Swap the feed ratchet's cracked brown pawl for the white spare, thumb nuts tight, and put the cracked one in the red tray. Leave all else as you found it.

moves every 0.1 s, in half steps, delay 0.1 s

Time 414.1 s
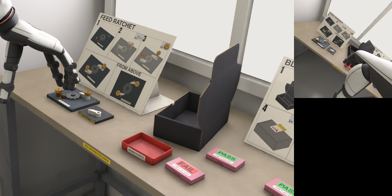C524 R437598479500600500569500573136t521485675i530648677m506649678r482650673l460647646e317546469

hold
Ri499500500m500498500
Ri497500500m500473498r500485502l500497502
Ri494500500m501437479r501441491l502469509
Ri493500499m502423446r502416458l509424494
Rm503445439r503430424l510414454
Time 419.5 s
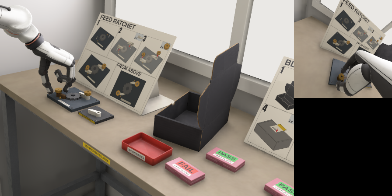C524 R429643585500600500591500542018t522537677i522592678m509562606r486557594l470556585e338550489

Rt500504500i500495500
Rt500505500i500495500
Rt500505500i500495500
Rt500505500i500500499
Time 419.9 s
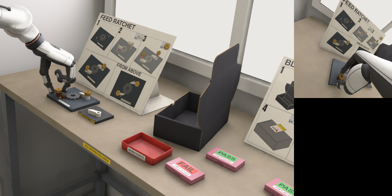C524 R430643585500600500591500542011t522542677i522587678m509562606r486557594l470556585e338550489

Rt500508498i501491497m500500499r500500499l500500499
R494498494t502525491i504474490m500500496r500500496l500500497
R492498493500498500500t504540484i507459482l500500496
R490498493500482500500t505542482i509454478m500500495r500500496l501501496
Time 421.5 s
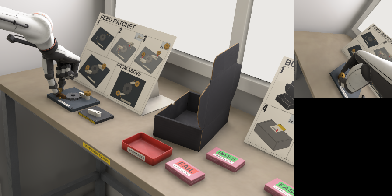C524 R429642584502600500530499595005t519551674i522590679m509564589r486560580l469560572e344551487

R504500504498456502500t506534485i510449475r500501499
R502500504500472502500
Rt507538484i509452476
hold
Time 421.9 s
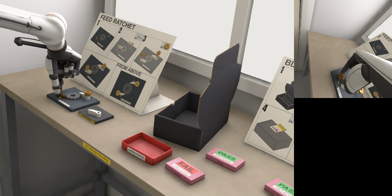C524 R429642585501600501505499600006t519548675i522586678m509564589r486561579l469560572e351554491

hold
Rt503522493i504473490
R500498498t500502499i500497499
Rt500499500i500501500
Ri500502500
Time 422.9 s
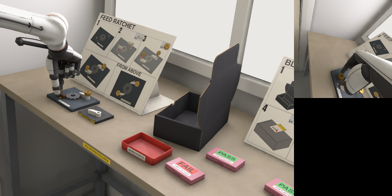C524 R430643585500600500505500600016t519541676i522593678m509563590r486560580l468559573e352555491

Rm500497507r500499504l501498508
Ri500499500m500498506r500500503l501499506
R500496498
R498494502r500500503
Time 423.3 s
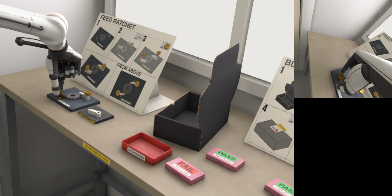C524 R430642585500600500505500600018t521538677i521595678m509560600r486558588l469556583e352555491

R497492508m499501502r500500503l500500501
R497494512m499501502r500500503
R507496512m500501502r500500503
R513498511m500501502r500499502
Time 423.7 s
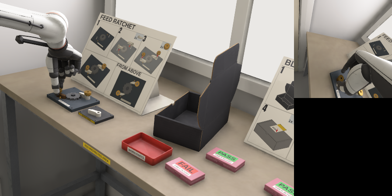C524 R429642587500600500505500600019t521537677i521595678m509560603r486558592l469556584e352555492

R515498509
R510498507t500506499m500501502
R508498507
R507498510t500509499m500501501
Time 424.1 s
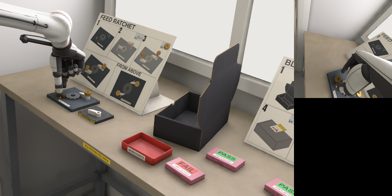C524 R432641589500600500505500600023t521533677i521595678m509561605r486557593l469556584e355557494

R507498512500500500500t500510498
R503498514t501511498
R499498514t503511498
R497498512
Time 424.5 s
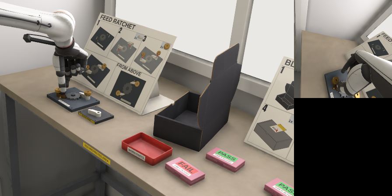C524 R434641591500600500505500600020t518537677i521594678m509561605r486557593l469556584e357558496

R493498512t506509499
R491498513
R489498511t507504500
R487498509t507501500
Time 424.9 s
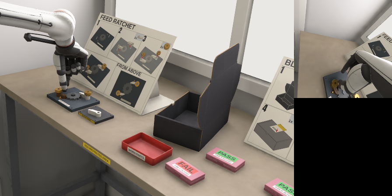C524 R434641594500600500505500600012t518545676i521594678m509561605r486557593l469556584e357559497

R486498507t507498500
R484498505t508496501
R484498503t508493501
R484498501t506491502
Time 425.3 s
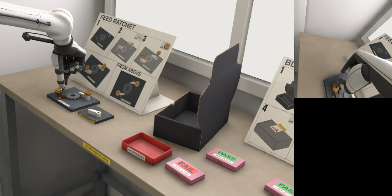C524 R431641596500600500505500600009t522548675i521594678m509561605r486557593l469556584e357559498

R486500497t503490502
R486502495500500500500t501489502
R485502491t500489502
R487502489t499488502
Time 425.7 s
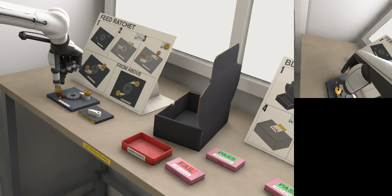C524 R429641597500600500505500600012t526544675i521594678m509561605r486557593l469556584e355558497

R489502487t498487503
R491502485t497486503
R495502484t495486502
R499500484t494489501
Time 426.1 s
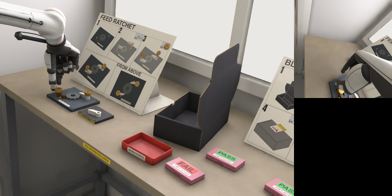C524 R426641595500600500505500600018t527539677i521594678m509561605r486557593l469556584e353556496

R501500482t493491501
R501500482t493495500
R503500484t493499500
R505498486t493502499
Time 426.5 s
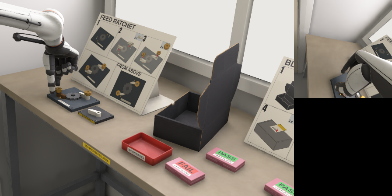C524 R425641592500600500505500600026t523531678i521594678m509561605r486557593l469556584e351555494

R507498486t494503499
R509498485t495505499
R511498487t495505499
R513496489t496506499
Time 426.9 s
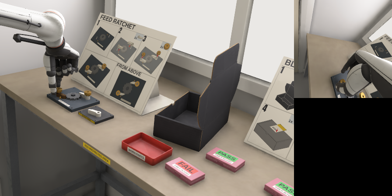C524 R427642590500600500505500600024t521533677i521594678m509561605r486557593l469556584e351555493

R513496491t496507499
R514498493t497508499
R514498497t497508498
R514498499t498508498
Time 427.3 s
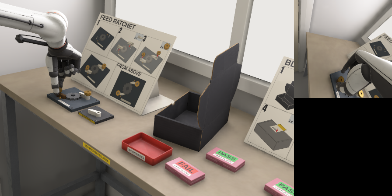C524 R429641588500600500505500600022t519535677i521594678m509561605r486557593l469556584e352555493

R512498501t499509498
R512498505t500509498
R510496507t501509498
R509498509t502510498
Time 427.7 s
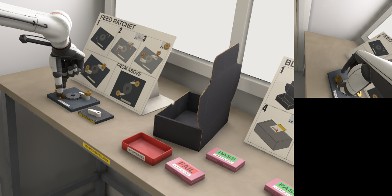C524 R432642589500600500505500600020t518536677i521594678m509561605r486557593l469556584e355557494

R507498510
R503498510t504509499
Rt505508499
R496496502
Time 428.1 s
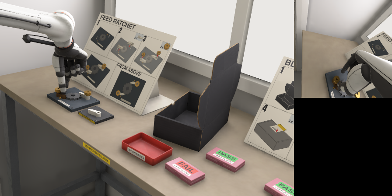C524 R434642590500600500505500600017t517540676i521594678m509561605r486557593l469556584e356558495

Rt506506499
Rt507505500
R496496504t508505500
R499496510
R497496514t508505499
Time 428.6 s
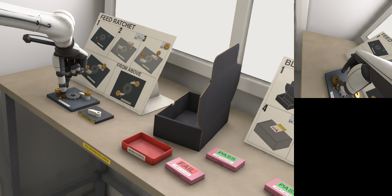C524 R434641591500600500505500600017t518540677i521594678m509561605r486557593l469556584e357558496

R495496514
R491496513t508506499
R489498513t508504499
R487498511t508502500
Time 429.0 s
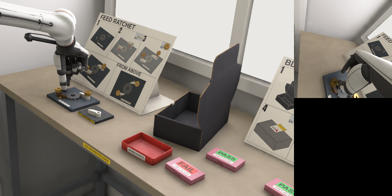C524 R434641593500600500504500600014t520542676i521594678m509561605r486557593l469556584e357559497

R487500509t508499500
R484500507t508497501
R482500505t508495501
R482500501t507493502
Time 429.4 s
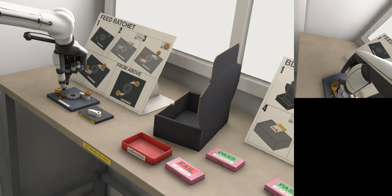C524 R433641596500600500504500600010t522546675i521594678m509561605r486557593l469556584e357559498

R484500497t503491502
R486500495t501490502
R486500493t499490502
R485502491t498489502
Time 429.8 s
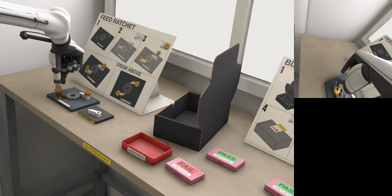C524 R430641597500600500505500600012t527545676i521594678m509561605r486557593l469556584e355558497

R487502489t497488502
R491502487t497487502
R493502484t496487502
R497502482t495487502
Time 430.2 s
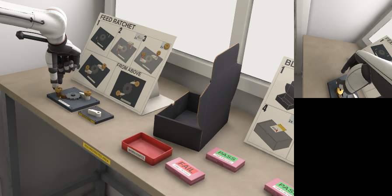C524 R427641596500600500505500600014t526543676i521594678m509561605r486557593l469556584e353557496

R499500482t493489501
R501500482t492490501
R503500482t492494500
R505500482t492498500
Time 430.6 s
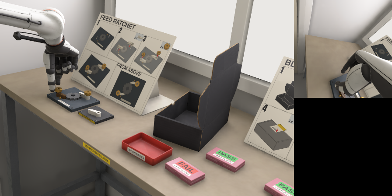C524 R425641593500600500505500600024t525532678i521594678m509561605r486557593l469556584e352556494

R507498484t493501499
R509498485t494503499
R511498487t495505499
R513498489t496506499
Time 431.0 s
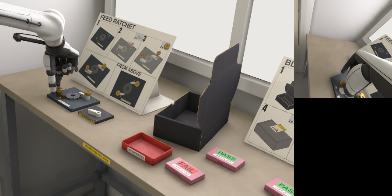C524 R426641590500600500505500600026t521531677i521594678m509561605r486557593l469556584e351555493

R513498491t497507499
R514498493t497508499
R514498497t498509499
R514498499t498509498
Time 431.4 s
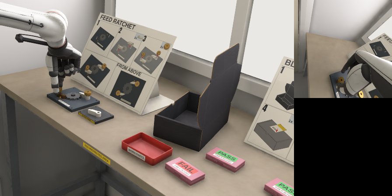C524 R429641589500600500505500600024t519533677i521594678m509561605r486557593l469556584e353555493

R514498501t499510498
R512496505t501510498
R510496507t502510498
R508498507
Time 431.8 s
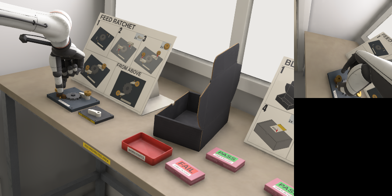C524 R432641589500600500505500600021t517536677i521594678m509561605r486557593l469556584e355557494

R507498510t504510499
R503498510t504508499
Rt505507499
Rt506505499
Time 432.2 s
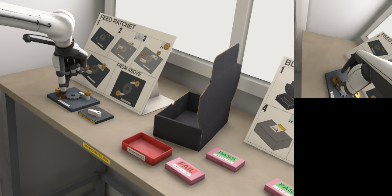C524 R434641591500600500505500600016t518541676i521594678m509561605r486557593l469556584e357558496

hold
Rt507504500
R494498502t507503500
R496498506
R497498510t508503500
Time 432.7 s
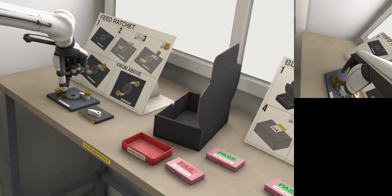C524 R434641591500600500505500600016t519541676i521594678m509561605r486557593l469556584e357558496

R495498514t508503499
R491498515
R489498513t508503499
R487500509t508500500
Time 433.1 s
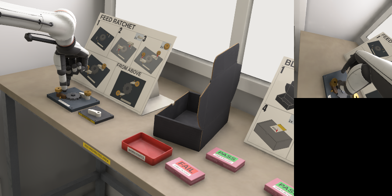C524 R435641594501600500504500600015t520542676i521594678m509561605r486557593l469556584e358559497

R485500509
R482500507t508497501
R482500505t508496502
R480500501t508494502
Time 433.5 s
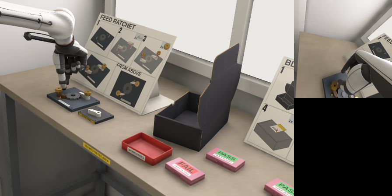C524 R433641596501600500504500600012t521545675i521594678m509561605r486557593l469556584e357559498

R482500499t506491502
R486502495t504489502
R488502493t501489502
R487502491t499488502
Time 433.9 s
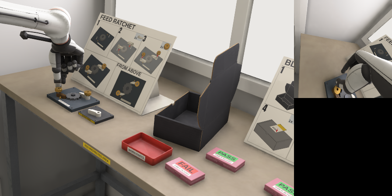C524 R430641597500600500505500600012t527545676i521594678m509561605r486557593l469556584e355558498

R487502489t497488502
R489502487t496487502
R491502485t495487502
R495502484t493487502
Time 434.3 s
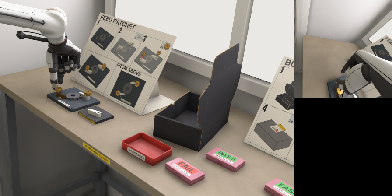C524 R427641596500600500505500600015t528542676i521594678m509561605r486557593l469556584e353557496

R499502482t492490501
R499500482t492492501
R495496484t492495500
R495486484t492499500
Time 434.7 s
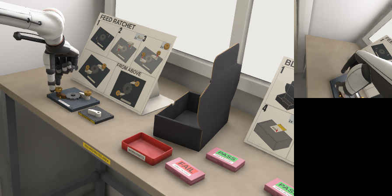C524 R425641593500600500505500600025t525532678i521594678m509561605r486557593l469556584e352556494

R505470482t494501499
R517464477t496504499
R526472466t501506499
R526488466t504506500
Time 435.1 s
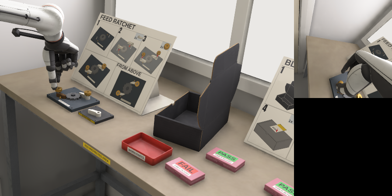C524 R426636590500600500505500600025t517532677i521594678m509562605r486557593l469556584e350554492

R515494481t504505500
hold
hold
hold
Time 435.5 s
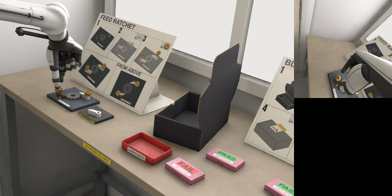C524 R430634586500600500505500600018t521538677i521594678m509562605r486557593l469556584e351554491

hold
Rt501499500i500502500m500500501
Rt500489502i500514503m499502511
Rt500470503i501531503m497516544
Rt500457500i505542500m497554566
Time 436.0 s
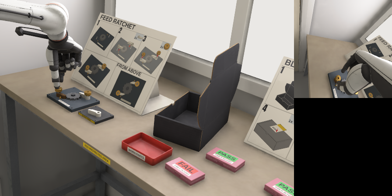C524 R430634586500600500505500600023t521536677i522599679m509562608r486557593l469556584e351554491

Rt501458496i510537496m498572557
Ri509523495m502561526
Rt500488497i507510497m503535503
Rm503519499
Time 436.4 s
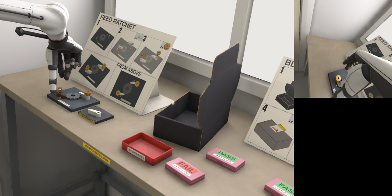C524 R430635586500600500505500600128t522488676i530644679m506630679r486557593l469556584e351554491

Rm501511500
R498498498500508500500t500503501i501499500m500492501
R498498498500528500500t500509501i501493499m500487500
R498498498500548500500t500511501i500492499m500488500
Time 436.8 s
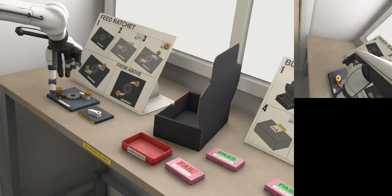C524 R430635586500600500507500600136t521485675i533643679m509646678r486557593l469556584e351554491

R500496498502554498500t500512500m500490500
R500496498502554498500t500511500i500493499m500488500
R498496498500552498500t500512500i500489500m500488500
R498498500500550498500t500513500i500487500m500488500
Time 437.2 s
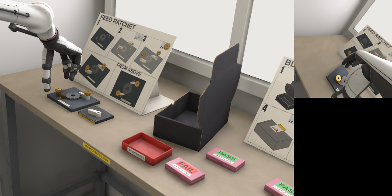C524 R430635585499600500544500590110t522500677i533633678m509629678r486557593l469556584e343551487

R498496500500548498500t500512500i500487500m500488500
R500496498500546498500t500511500i500488500m500488500
R500496498500548498500t500510500i500488500m500495500
R500496500500550498500t500510500i500495500m500495500
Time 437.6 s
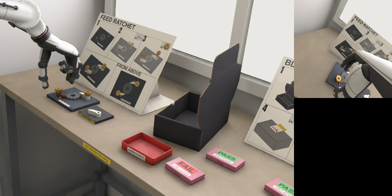C524 R430635585499600500573501568079t522515677i533616678m509613678r486557593l469556584e339550486

R500498500498552498500t500503500i500495500m500496500
R500498500498554498500t500503500i500497500
R500498500498556498500t500499500i501500500m500499500
R500496498498558498500t500507499i500497500m500497499r500500499l501500499
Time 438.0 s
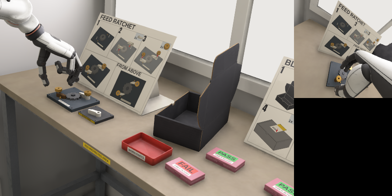C524 R430635586499600501594501535064t522523677i533609678m509608678r486557593l469556584e338550489

R500498498498558498500t500502500i500499500m501500500r500500501l501500501
R500498498498558498500t500507499i500496499m500497499r500500499l501500500
R500500498498558500500t500499500i501500500m500501500r500500501l500500501
R500500498498558500500i500501500
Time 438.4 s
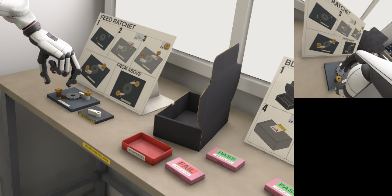C524 R430635585500600501600500493058t522527676i534606678m509606678r486557594l470556584e340553497

R500500498498558500500m500502501
R500500498498556500500
R500500498498556500500
R500500498500558500500
